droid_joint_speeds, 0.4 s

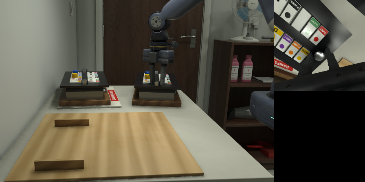R joints 29 42 86 0 52 101, 470 -227 95, 0 0 -100, -76 65 0, 34. Torso joints 504. Base. Camera 664 823 308, -11 -97 -23, -99 10 2

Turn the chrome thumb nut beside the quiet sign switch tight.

[0.00, -0.01, 0.00, -0.01, 0.00, -2.24, 0.69, 0.000, 0.000, 0.000, 0.000]
